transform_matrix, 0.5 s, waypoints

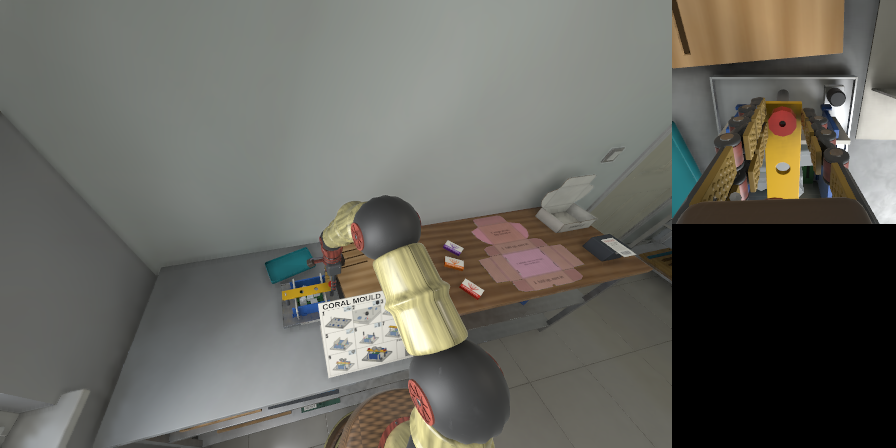R 592 146 973, 1 1 -100, -99 -17 -1, 35. Base. Camera 61 185 1834, 71 -8 -70, -10 -99 0
matrix: 0.165 -0.986 0.008 0.592 -0.986 -0.165 0.011 0.146 -0.010 -0.010 -1.000 0.973; gripper: 0.035
base: 0.000 0.000 0.000

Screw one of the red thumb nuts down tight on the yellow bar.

matrix: 0.968 -0.252 -0.008 0.593 -0.252 -0.968 0.009 0.146 -0.010 -0.007 -1.000 0.974
